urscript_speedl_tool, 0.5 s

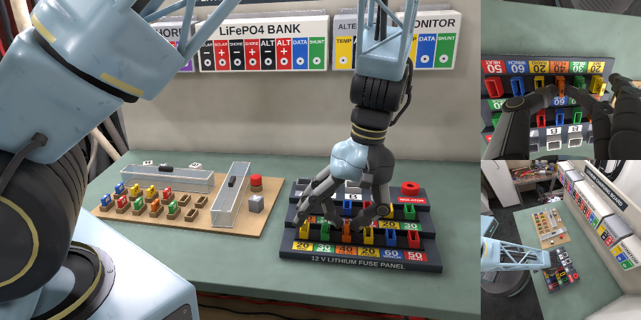R 185 460 701, -14 99 3, -96 -14 24, 11, tips 0 -17 174, 30 96 176, 0 17 177, -30 96 176. Camera 527, -3 41 91, 100 6 0

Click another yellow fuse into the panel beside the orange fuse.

speedl(in_tool([-0.006, 0.035, -0.046, 0.00, 0.00, 0.00]), a=5)
rq_move(230)
set_thumb([0.000, -0.005, 0.001])
set_index([0.000, 0.034, -0.023])
set_middle([0.000, 0.000, 0.000])
set_ring([0.000, 0.035, -0.024])
